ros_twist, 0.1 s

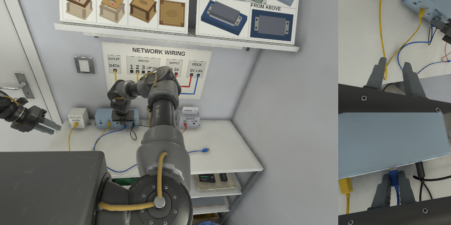R 676 -127 52, 39 0 -92, 1 -100 0, 15. L 505 141 160, 28 -55 -79, 0 -82 57, 31. Base. Camera -46 -238 654, 81 -15 -57, -11 -99 11

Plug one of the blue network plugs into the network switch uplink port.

right_twist: {linear: {x: 0.015, y: 0.006, z: 0.001}, angular: {x: 0.00, y: 0.00, z: 0.00}}
right_gripper: {position: 0.000}
left_twist: {linear: {x: 0.000, y: 0.000, z: 0.000}, angular: {x: 0.00, y: 0.00, z: 0.00}}
left_gripper: {position: 0.031}
cmd_vel: {linear: {x: 0.000, y: 0.000}, angular: {z: 0.00}}
